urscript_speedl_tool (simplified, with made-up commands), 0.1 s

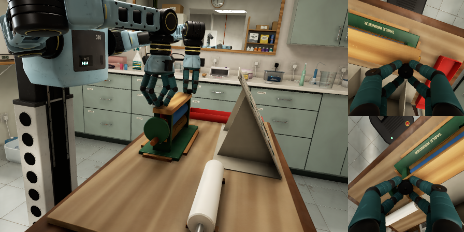R -37 155 687, 0 100 0, 80 0 60, 14, tips 19 -16 131, 19 15 131, -19 14 131, -19 -15 130. L 72 155 927, 0 100 0, -1 0 100, 12, tips 19 13 130, 19 -15 131, -19 -11 131, -19 11 130. Base. Camera 340, 2 28 96, 100 -6 0

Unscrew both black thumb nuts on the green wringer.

right: speedl(in_tool([0.000, 0.000, 0.000, 0.00, 0.00, 0.00]), a=5)
right: rq_move(197)
right: set_thumb([0.004, -0.026, 0.007])
right: set_index([0.000, 0.000, 0.000])
right: set_middle([0.000, -0.014, 0.006])
right: set_ring([0.000, 0.000, 0.000])
left: speedl(in_tool([0.000, 0.000, 0.000, 0.00, 0.00, 0.00]), a=5)
left: rq_move(203)
left: set_thumb([-0.010, -0.005, 0.009])
left: set_index([0.000, -0.012, 0.010])
left: set_middle([0.000, -0.023, 0.000])
left: set_ring([0.000, 0.020, 0.009])
set_base([0.000, 0.000, 0.00])
